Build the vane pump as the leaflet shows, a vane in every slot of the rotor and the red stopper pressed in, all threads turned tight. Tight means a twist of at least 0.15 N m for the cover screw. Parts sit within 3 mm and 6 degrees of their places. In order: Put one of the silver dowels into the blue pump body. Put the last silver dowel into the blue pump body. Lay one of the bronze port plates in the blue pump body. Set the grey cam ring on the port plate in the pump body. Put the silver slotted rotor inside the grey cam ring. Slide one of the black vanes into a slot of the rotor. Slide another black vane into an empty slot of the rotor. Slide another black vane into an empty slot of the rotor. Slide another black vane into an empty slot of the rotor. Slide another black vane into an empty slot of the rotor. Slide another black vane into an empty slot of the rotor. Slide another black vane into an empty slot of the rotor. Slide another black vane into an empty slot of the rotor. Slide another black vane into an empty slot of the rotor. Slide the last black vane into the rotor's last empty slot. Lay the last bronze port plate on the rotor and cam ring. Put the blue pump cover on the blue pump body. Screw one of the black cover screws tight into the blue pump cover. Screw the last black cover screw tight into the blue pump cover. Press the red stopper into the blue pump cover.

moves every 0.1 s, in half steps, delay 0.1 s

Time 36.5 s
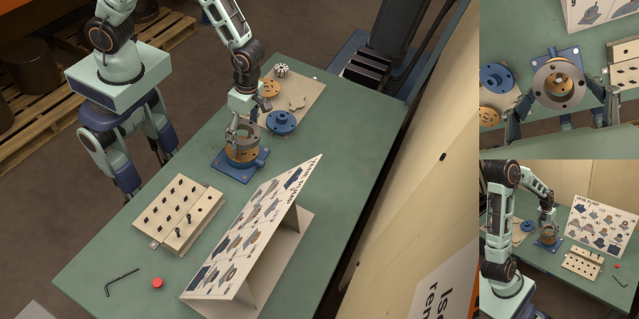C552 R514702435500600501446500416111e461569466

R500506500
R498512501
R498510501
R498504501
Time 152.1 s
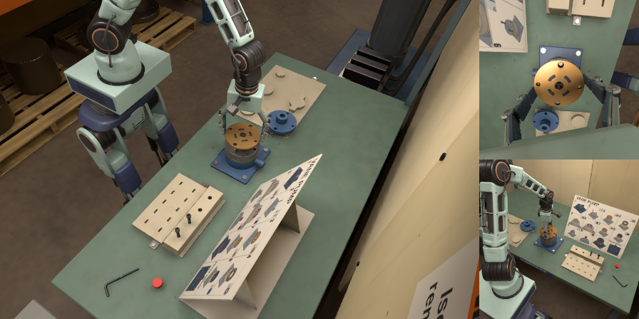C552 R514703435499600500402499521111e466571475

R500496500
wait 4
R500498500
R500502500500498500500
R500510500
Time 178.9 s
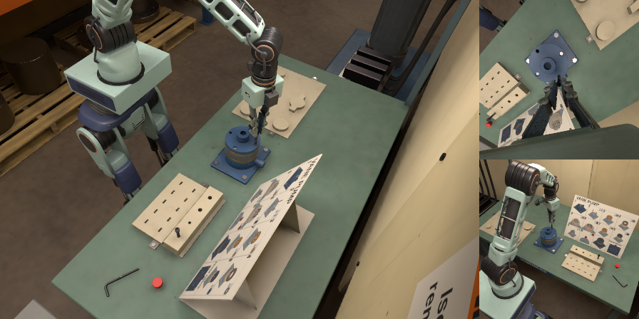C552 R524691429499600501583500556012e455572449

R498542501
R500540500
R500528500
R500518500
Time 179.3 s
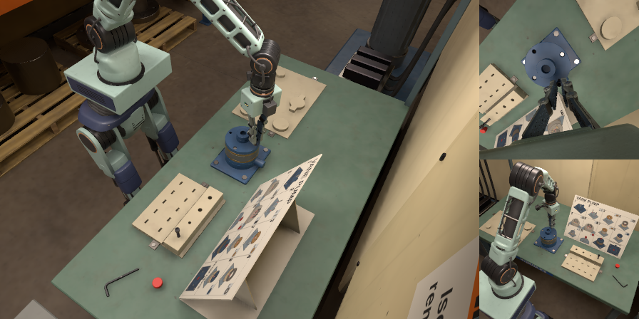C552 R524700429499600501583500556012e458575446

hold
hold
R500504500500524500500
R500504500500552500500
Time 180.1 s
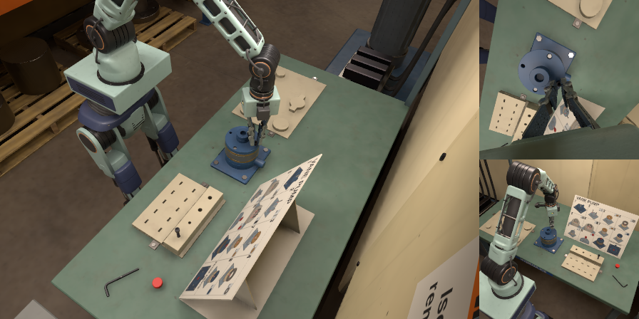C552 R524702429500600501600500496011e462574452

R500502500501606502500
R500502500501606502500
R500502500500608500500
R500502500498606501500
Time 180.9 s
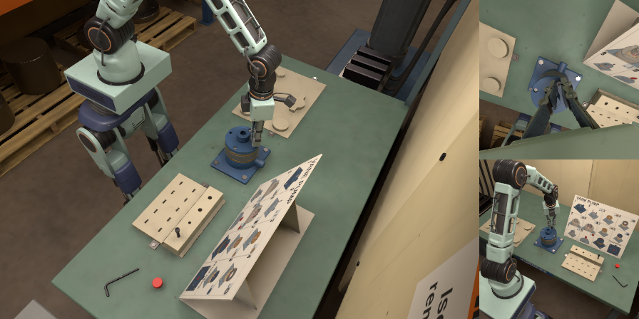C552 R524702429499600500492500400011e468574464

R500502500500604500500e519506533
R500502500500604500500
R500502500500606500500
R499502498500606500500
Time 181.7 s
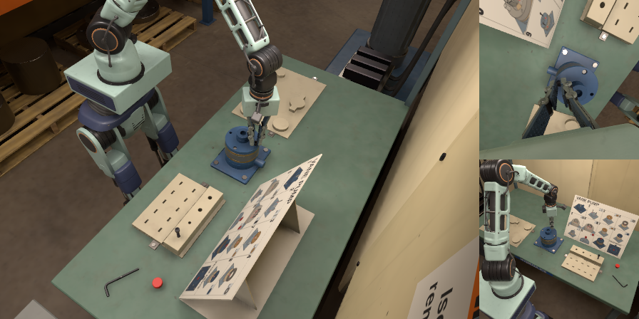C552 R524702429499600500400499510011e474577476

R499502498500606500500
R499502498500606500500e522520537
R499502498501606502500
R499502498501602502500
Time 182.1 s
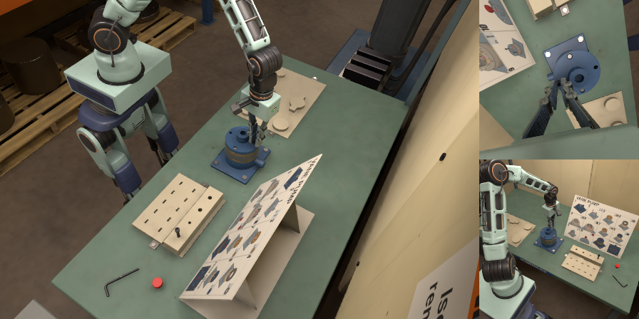C552 R524702429500600501431499572011e477580482

R499500498498584501500
R499500498498562501510
R499500498500536500507
R500502500
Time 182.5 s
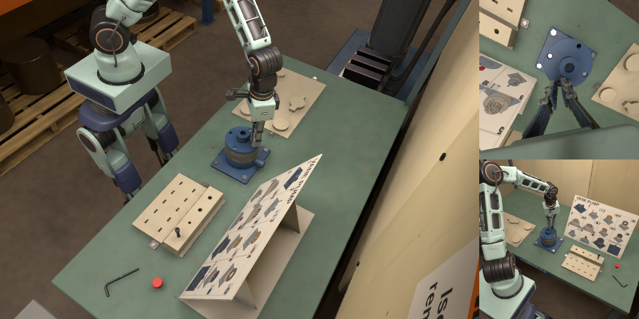C552 R524702429499600501491499600017e481584487

hold
R501500502498494501500
R500500500498474501500
R500500500500450500500
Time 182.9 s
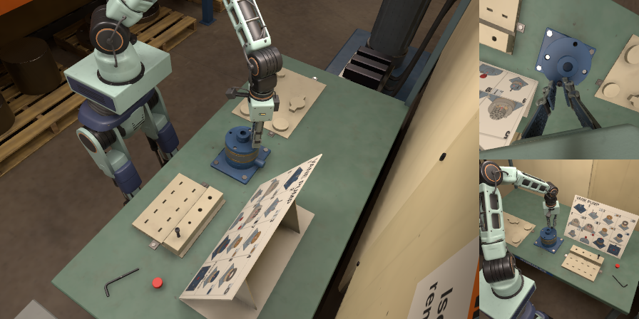C552 R524702429499600500491500600018e481584488

R500500500500424500500
R500498500500404500500
R498500501500396500500
R500500500500396500500
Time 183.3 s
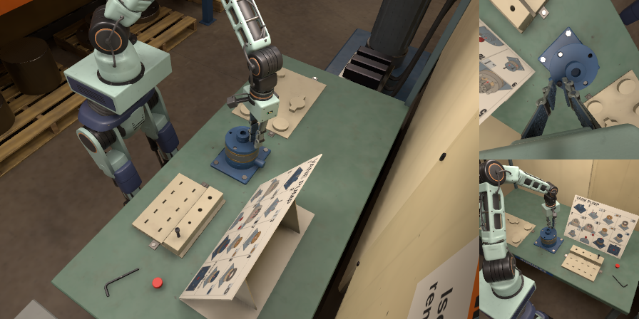C552 R524702429499600500434499575018e477580481

R499500498501396502500
R497498499501394502500
R498500501500394500500
R501500502502394499500e486490475
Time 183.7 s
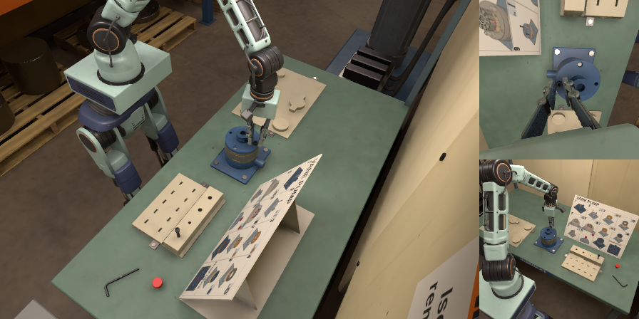C552 R524702429499600500400499505018e473577474

R500500500502394499500
R502500499500394500500
R500498500500394500500
R500498500500394500500
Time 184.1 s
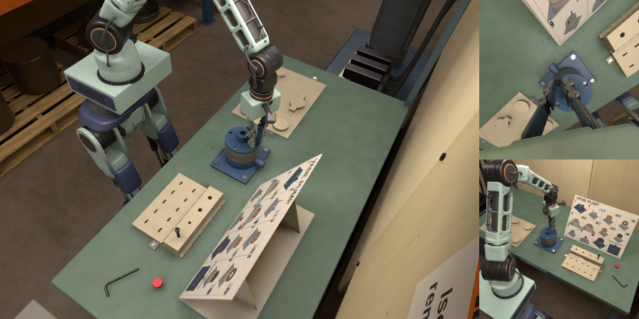C552 R524702429499600500427499432018e470575468

R500500500500394500500
R500500500500396500500
R500500500500396500500
R500500500500394500500
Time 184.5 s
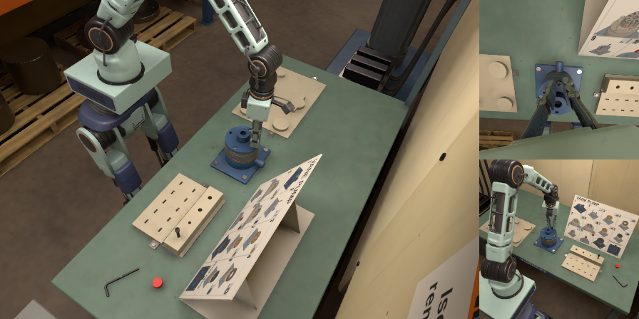C552 R524702429499600500487500401018e468574464

R500500500500394500500
R500500500500394500500
R500500500501396502500
R500500500501394502500e490502478
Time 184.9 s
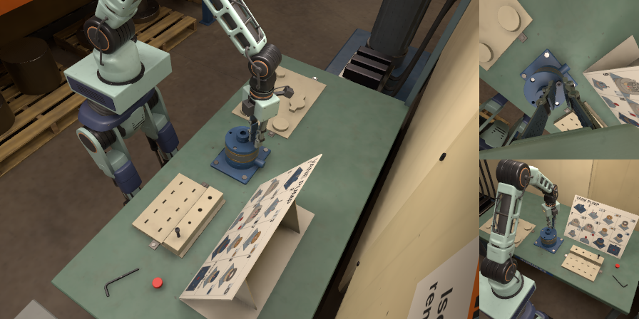C552 R524702429499600500570500429018e464574456

R500500500502396499500
R498500501502394499500
R497500499500394500500
R500500500500398500500
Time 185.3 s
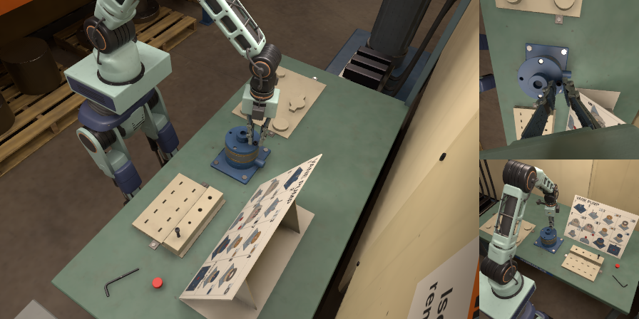C552 R524702429499600500600501501018e461575450

R500500500500414500500
R500500500500438500500
R500500500500466500500
hold
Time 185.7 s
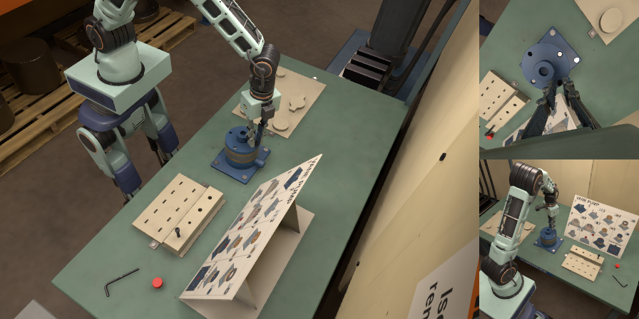C552 R524702429499600500585501552018e460575447

hold
R501500502500500500482
hold
hold
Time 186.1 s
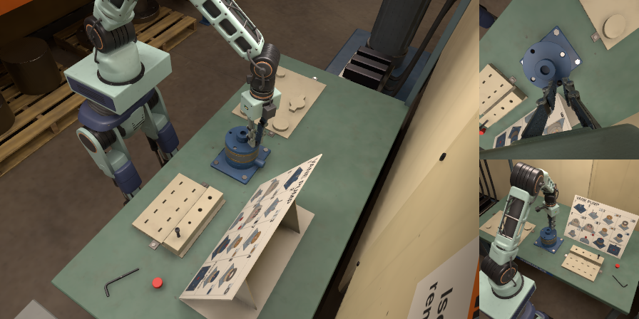C552 R524702429499600500582501557015e460575446

hold
hold
hold
hold
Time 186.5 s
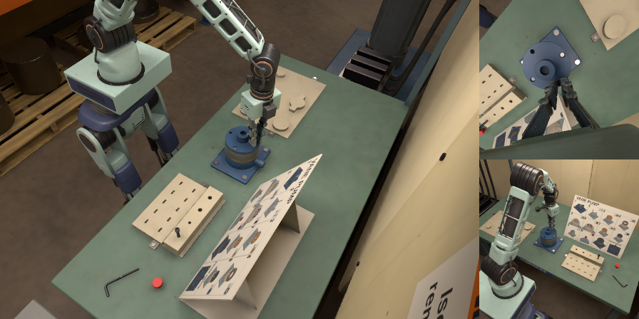C552 R524702429499600500582501557011e460575447

hold
R499500498500524500500
R499500498500552500500
R499500498500578500500
R500500500500596500500
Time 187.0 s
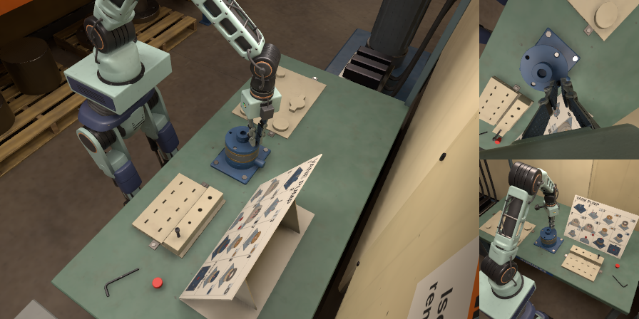C552 R524702429499600500597501524011e461575449

R500500500500602500500
R500500500500604500500e514496533
R499500498500606500500
R499500498498606501500
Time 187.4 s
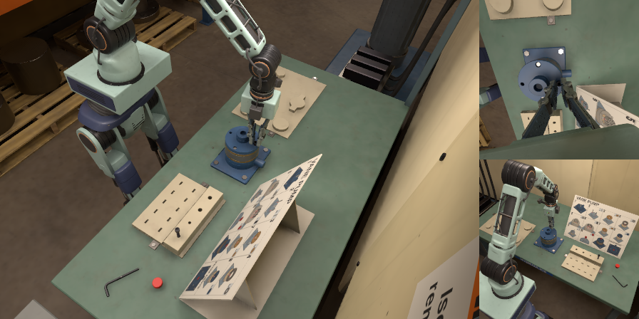C552 R524702429499600501585501448011e464574455

R499500498498606501500
R500500500500606500500
R499500498500606500500
R499500498498604501500
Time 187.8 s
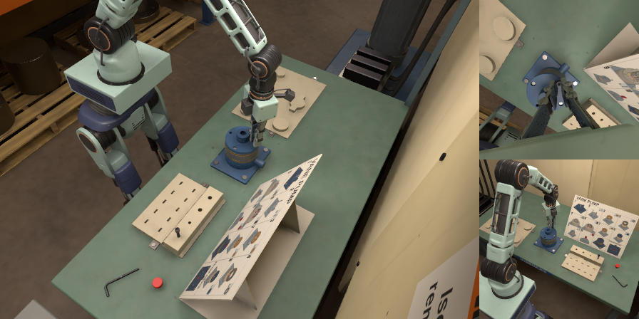C552 R524702429499600501532501405011e466574459

R499500498498606501500
R499500498500606500500
R499500498500606500500
R500500500500606500500e517508534
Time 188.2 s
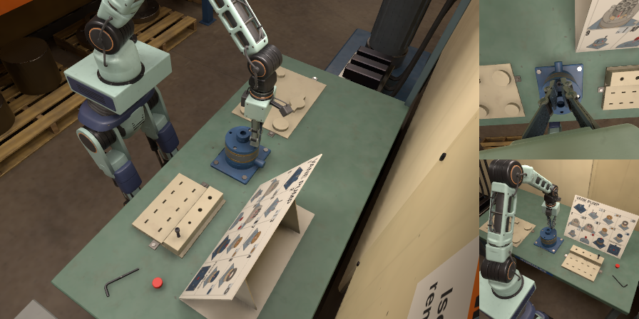C552 R524702429499600501454500411011e468575465

R500500500500604500500
R500500500500604500500
R500500500500606500500
R500500500500606500500
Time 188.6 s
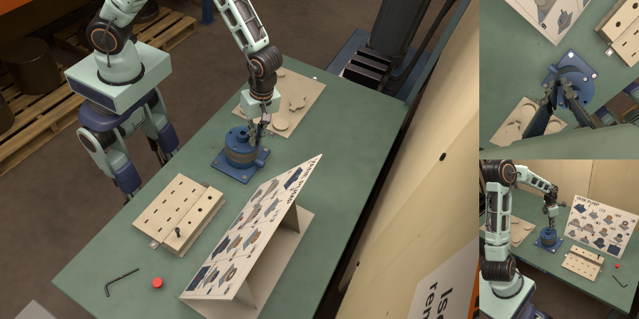C552 R524702429499600501402500481011e473577473

R500500500501604502500
R500500500501606502500
R500500500498606501500
R500500500498604501500e520516537
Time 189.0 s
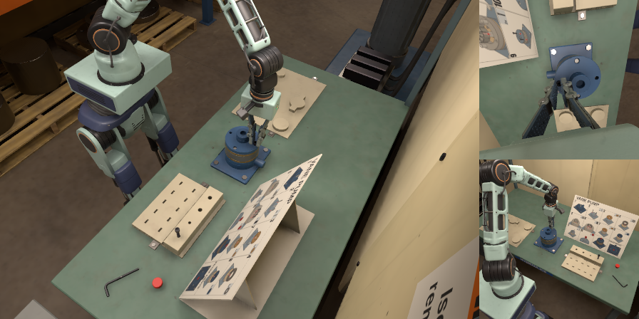C552 R524702429499600501412499548011e475578478

R500500500500606500500
R500500500500600500500
R500500500498586501500
R500500500498564501510
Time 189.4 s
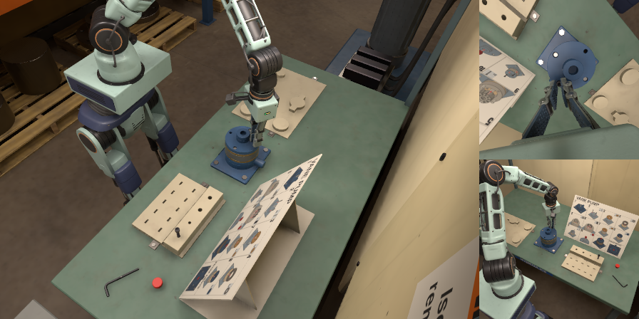C552 R524702429499600501477499597011e480583486

R500500500500534500507
hold
hold
R500500500500496500500
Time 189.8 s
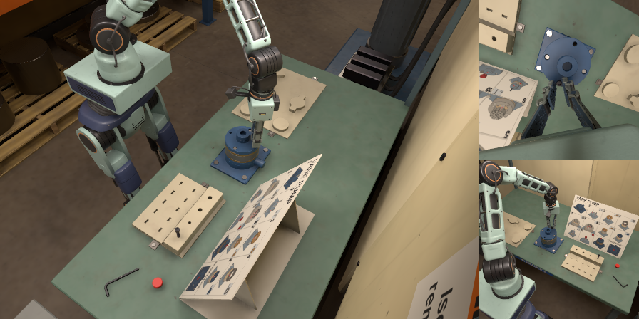C552 R524702429499600501492499600018e480583487

R500500500500476500500
R499500498500450500500
R499500498500424500500
R500500500500404500500
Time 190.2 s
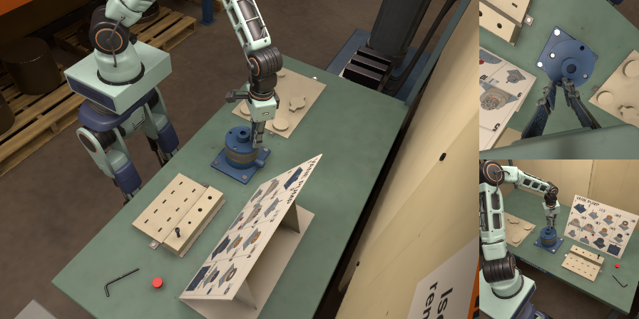C552 R524702429499600501458499591018e479581484

R500500500500396500500
R500500500500394500500e486488475
R500500500500394500500
R499500503500396500500
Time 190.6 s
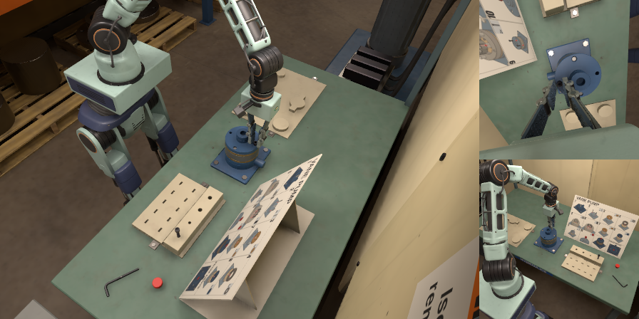C552 R524702429499600500406499535018e476579478

R500498500500394500500
R500500500500394500500
R500500500500394500500
R500500500500394500500
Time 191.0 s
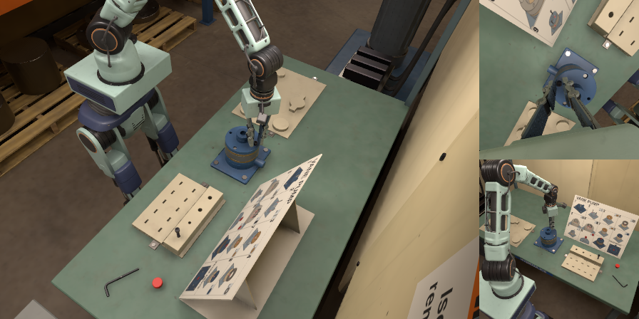C552 R524702429499600500406499466018e473577473

R500498500500396500500
R500500500500394500500
R500500500502394499500
R500500500502396499500
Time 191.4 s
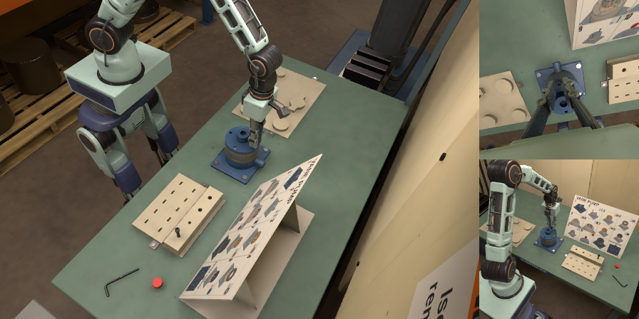C552 R524702429499600500469500405018e468575465

R500500500500396500500
R500500500500394500500
R500500500500396500500
R500500500500394500500e490500480
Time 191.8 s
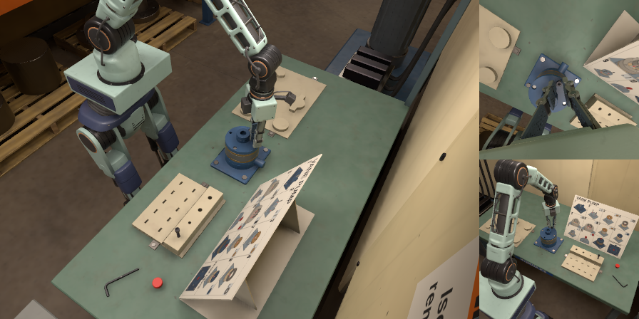C552 R524702429499600500546501411018e465574458

R500500500500394500500
R500500500500394500500
R497502499500394500500
R498502501500396500500
